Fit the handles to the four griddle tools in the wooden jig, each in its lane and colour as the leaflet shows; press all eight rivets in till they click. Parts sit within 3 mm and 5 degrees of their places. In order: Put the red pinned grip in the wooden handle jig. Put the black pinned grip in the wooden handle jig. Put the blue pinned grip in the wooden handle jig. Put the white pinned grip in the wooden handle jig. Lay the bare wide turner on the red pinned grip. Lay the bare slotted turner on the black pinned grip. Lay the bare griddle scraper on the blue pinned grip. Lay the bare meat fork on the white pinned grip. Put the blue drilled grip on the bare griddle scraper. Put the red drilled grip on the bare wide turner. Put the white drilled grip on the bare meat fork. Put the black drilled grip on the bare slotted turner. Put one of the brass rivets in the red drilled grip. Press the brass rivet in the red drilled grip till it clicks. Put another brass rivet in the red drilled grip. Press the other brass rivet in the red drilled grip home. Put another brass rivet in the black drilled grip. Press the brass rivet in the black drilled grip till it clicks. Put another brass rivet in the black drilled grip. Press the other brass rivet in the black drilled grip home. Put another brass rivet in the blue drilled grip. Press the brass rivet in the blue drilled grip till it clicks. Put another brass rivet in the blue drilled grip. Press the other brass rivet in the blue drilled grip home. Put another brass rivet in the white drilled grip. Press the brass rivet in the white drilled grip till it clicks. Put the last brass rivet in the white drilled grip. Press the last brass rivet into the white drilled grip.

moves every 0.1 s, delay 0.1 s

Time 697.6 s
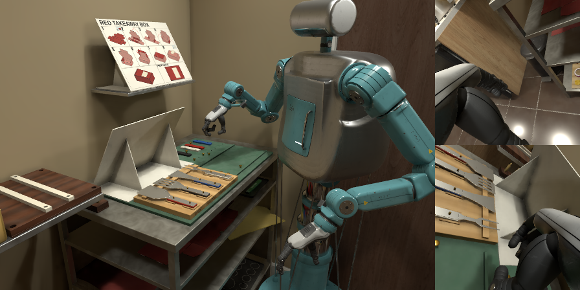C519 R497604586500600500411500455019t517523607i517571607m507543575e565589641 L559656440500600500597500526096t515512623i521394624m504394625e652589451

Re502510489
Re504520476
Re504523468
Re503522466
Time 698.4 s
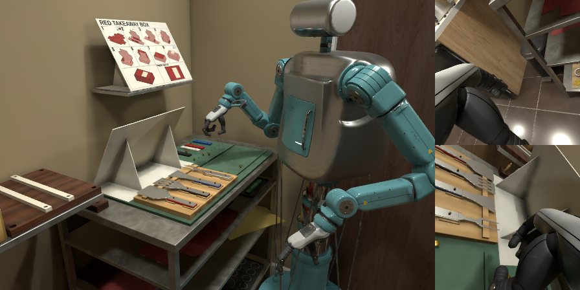C519 R497604586500600500411500455019t517523607i517571607m507543575e567602621 L559656440500600500597500526096t515512623i521394624m504394625e652589451

hold
R499503508500507500500
R497507516500515500500e510504494
R496509520500519500500
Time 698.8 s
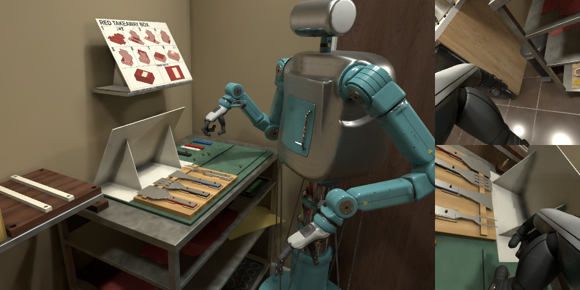C519 R497605588500600500408500462019t517523607i517571607m507543575e568604617 L558656440500600500597500526096t515512623i521394624m504394625e652589451

R496509521500519500500
R496509521501519500500
R496509521501519500500
R497509521500518500500
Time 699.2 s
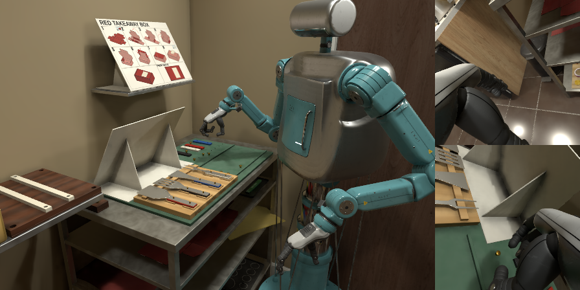C519 R495609597500600500401500489019t517523607i517571607m507543575e573605614 L558656440500600500597500526096t515512623i521394624m504394625e652589451

R497509520500518500500
R496508520501519500500e505499502
R496508520501519500500e503498506
R496509521500519500500e502500501
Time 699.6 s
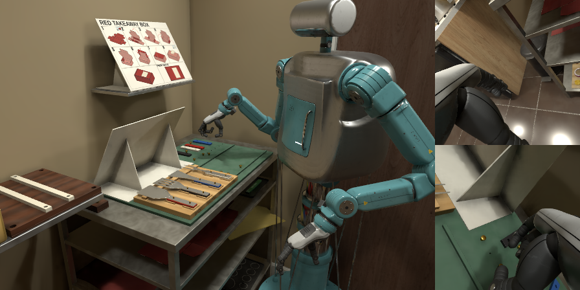C519 R493613606500600500401500517019t517523607i517571607m507543575e575605612 L559656440500600500597500526096t515512623i521394624m504394625e652589451

R496509521500519500500
R496509521501519500500
R496509520501518500500e498500499
R496508520500518501500e497498506
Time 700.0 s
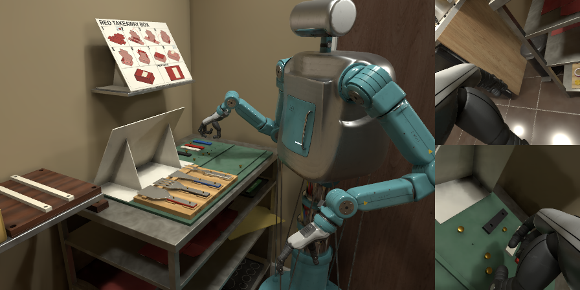C519 R492617615501600500410501544019t517523607i517571607m507543575e575606611 L558656440500600500597500526096t515512623i521394624m504394625e652589451

R496507521500519501500e495499503
R496507521501519500500
R496506520501519500500
R497504518500518500500
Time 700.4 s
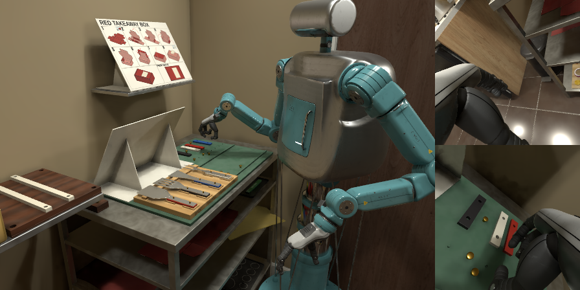C519 R490620624500600500426500567019t517523607i517571607m507543575e573606612 L558656440500600500597500526096t515512623i521394624m504394625e652589451

R497503516500518500500
R497502515500519500500
R497502515501519501500
R497501515501518502500e490498502
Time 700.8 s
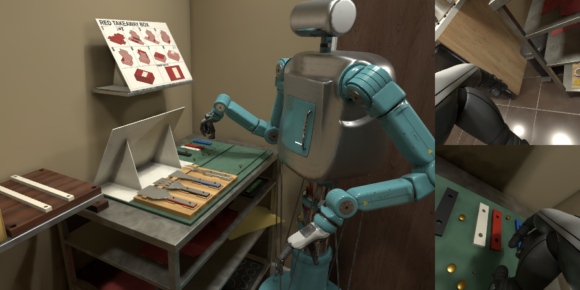C519 R489621630500600499444500583019t517523607i517571607m507543575e567606608 L559656440500600500597500526096t515512623i521394624m504394625e652589451

R498501515501518503500e492497508
R498500516501519504500e491498504
R498500515500519504500e489499497
R497500515500519504500e488499495
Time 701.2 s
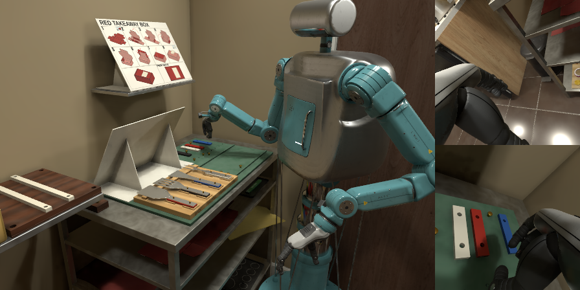C519 R487621638495600501473497596019t517523607i517571607m507543575e563605609 L558656440500600500597500526096t515512623i521394624m504394625e652589451

R498501515501519504500
R498501515501518504500
R498501514501518504500
R498502514500519504500
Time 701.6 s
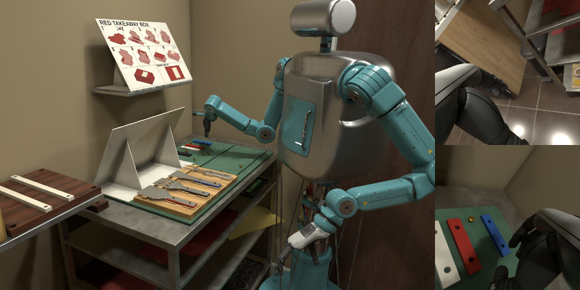C519 R486622644489599504501496600019t517523607i517571607m507543575e558605607 L558656440500600500597500526096t515512623i521394624m504394625e652589451

R497504514500518504500
R497506517499516502500
R496510521498514499500
R494518529498515497500
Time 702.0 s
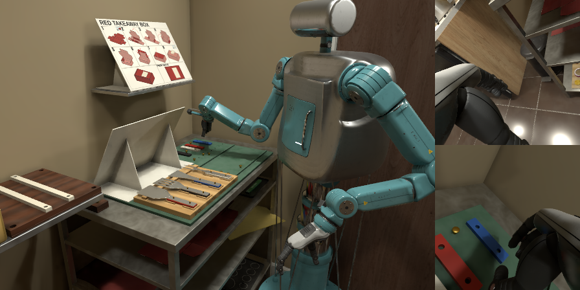C519 R485624651487599505527498596019t517523607i517571607m507543575e551603605 L559656440500600500597500526096t515512623i521394624m504394625e652589451

R492525535497516496500
R492525533496514493500
R494519525495510491500
R497510513497506494500
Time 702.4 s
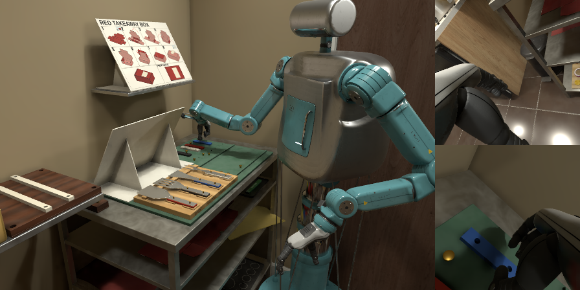C519 R482634665497600502546500589019t517523607i517571607m507543575e540596610 L558656440500600500597500526096t515512623i521394624m504394625e652589451

hold
R500500500500500500500
hold
hold
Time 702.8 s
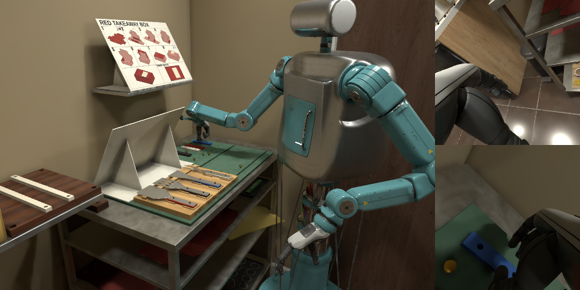C519 R481635666500600500550500587019t517523607i517571607m507543575e535592612 L559656440500600500597500526096t515512623i521394624m504394625e652589451

R499507499
R499514499
R499514499
R499510499
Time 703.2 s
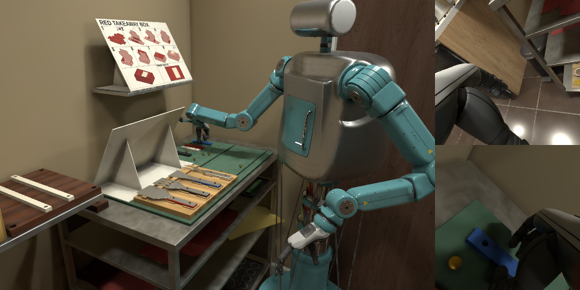C519 R481639666500600500549500587019t517523607i517571607m507543575e535592612 L558656440500600500597500526096t515512623i521394624m504394625e652589451

R500506499
hold
hold
Rt500503500i500498501
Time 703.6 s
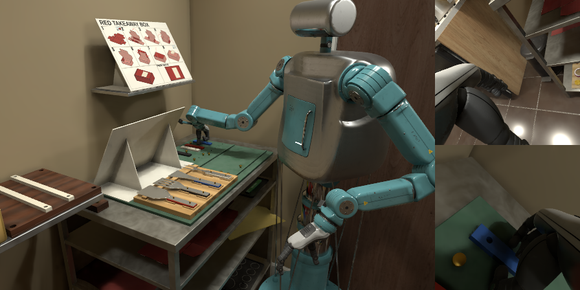C519 R481641666500600500549500587019t517523607i517571607m507543575e535592612 L559656440500600500597500526096t515512623i521394624m504394625e652589451

Rt501505500i501496501
hold
Ri501495500
Rt500502500i500495500
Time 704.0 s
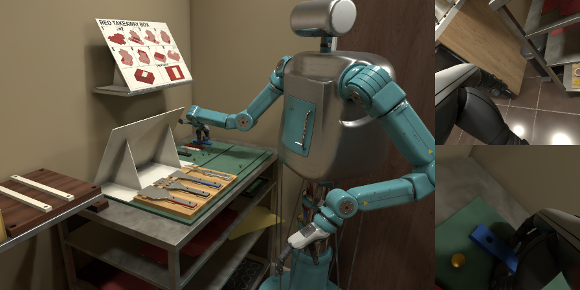C519 R481641666500600500550500587014t517527607i518568608m507543575e535593612 L559656440500600500597500526096t515512623i521394624m504394625e652589451

Ri500495500
Rt500502500i499500500
Rt500500499i500498499m500500499
Rt500503498i501495498m500500497
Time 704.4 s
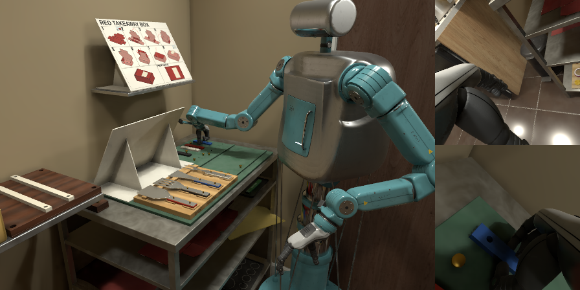C519 R481641666500600500550500587012t517528607i517565608m507543575e535593612 L559656440500600500597500526096t515512623i521394624m504394625e652589451

Rt500505497i501492497
Rm500500497
Rt500507498i501492498m500500497
Rm500500497
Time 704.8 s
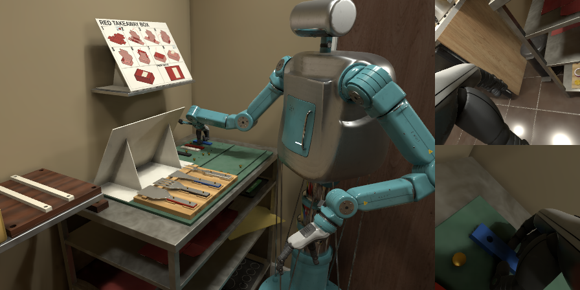C519 R481641666500600500549500587011t517528606i518565607m507544571e535593612 L559656440500600500597500526096t515512623i521394624m504394625e652589451

Rt501507498m500500497
Rm500500497
R500501500
R500497500m500500497
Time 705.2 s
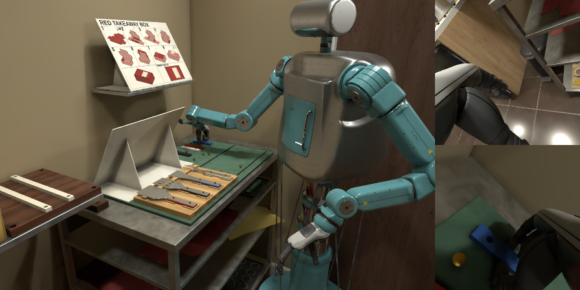C519 R481641666500600500549500587010t517529606i518564608m507544567e535593612 L559656440500600500597500526096t515512623i521394624m504394625e652589451

R500491498500500501500
R500480494501500502500t500507497m500500497
R501471490502500503500
R502465484502500503500
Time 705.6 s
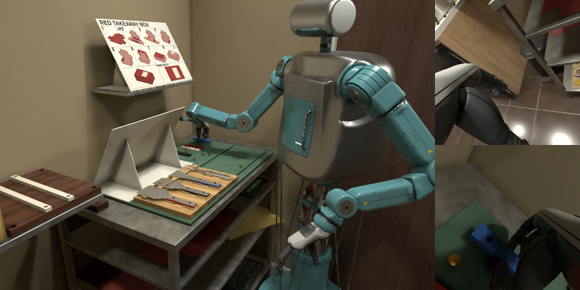C519 R481635664498600501549500587010t518528607i518564608m507544564e535593611 L558656440500600500597500526096t515512623i521394624m504394625e652589451

R502464480502499502500i501492496m500501499e499504480
R501474479503494502500e503506478
R501486478502487501500
R502494477501483499500
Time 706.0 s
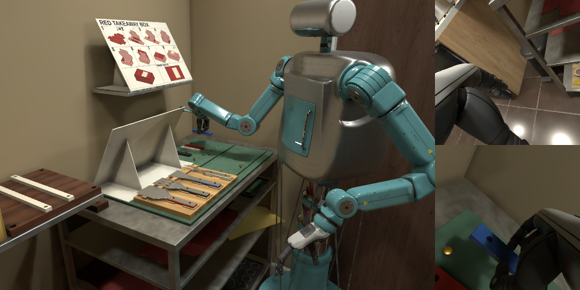C519 R481622656494600504543499590011t517528607i518564608m507544563e537596604 L558656440500600500597500526096t515512623i521394624m504394625e652589451

R502498476500482498500
R501500475499481498500e519510499
R500500474499481497500e518509501
R501500474499481497500
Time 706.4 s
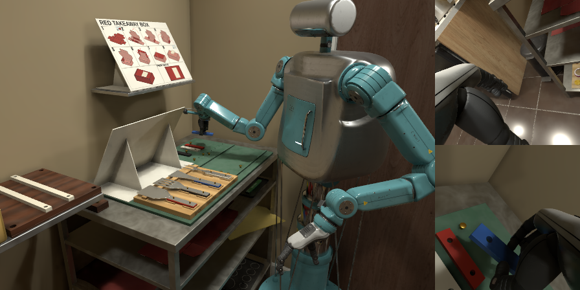C519 R482621647494600503521498598011t517528607i518564608m507545563e545601601 L558656440500600500597500526096t515512623i521394624m504394625e652589451

R501500473498481497500
R501500473498481497500
R501500474499481498500
R501501474499481499500
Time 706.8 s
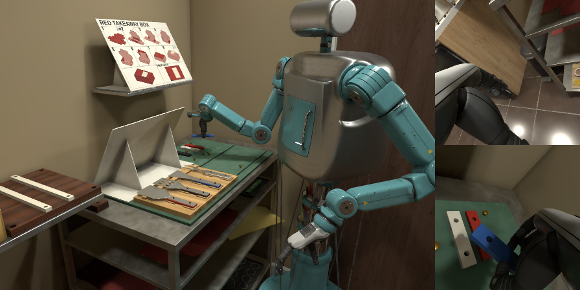C519 R483621634499600500488499599011t517528607i518564608m507545563e551604599 L558656440500600500597500526096t515512623i521394624m504394625e652589451

R501500474499481499500
R502500473500482500500
R502500473500482500500
R501500474500481500500e514503503
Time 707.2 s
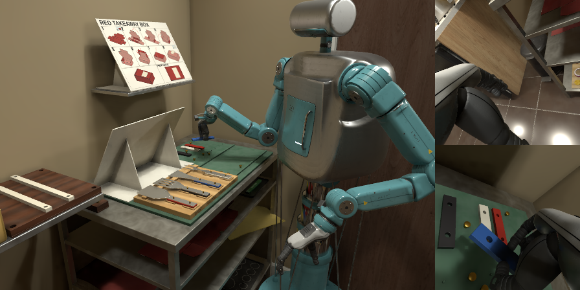C519 R484621622500600500461500592011t517528607i518564608m507545563e558606598 L558656440500600500597500526096t515512623i521394624m504394625e652589451

R501500474500481500500e513502505
R501500474499481500500e512501508
R501500473499481500500e510499517
R502500473500481500500e508498522
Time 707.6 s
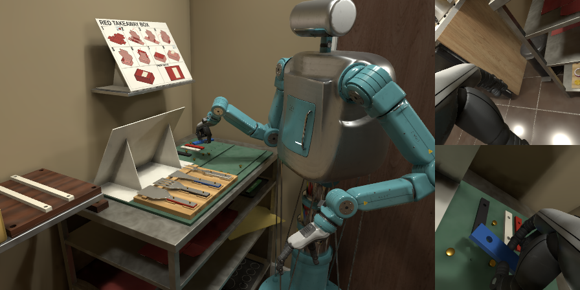C519 R484621611499600500437500577011t517528607i518564608m507545563e564607600 L559656440500600500597500526096t515512623i521394624m504394625e652589451

R502500474500481500500e507499516
R501500474499481500500
R501500474499481500500
R502500473500481500500
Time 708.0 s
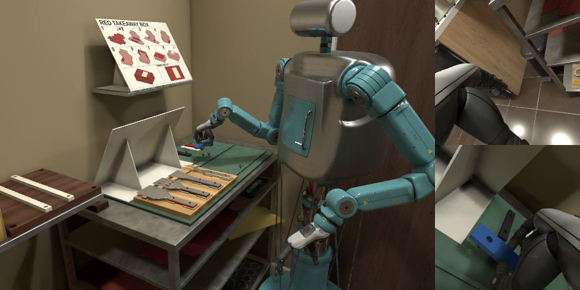C519 R485621599500600500417500556011t517528607i518564608m507545563e567606606 L558656440500600500597500526096t515512623i521394624m504394625e652589451

R502500472500481500500
R501500472499482500500
R501500473499482500500
R501500472500481500500
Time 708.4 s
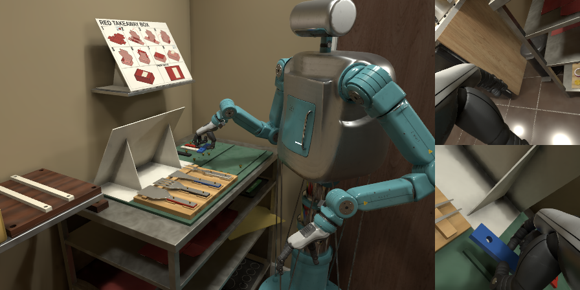C519 R486621587500600500405500532011t517528607i518564608m507545563e568606608 L558656440500600500597500526096t515512623i521394624m504394625e652589451

R502500472500481500500
R501500472499481500500
R501500472499481500500
R502500472500481500500
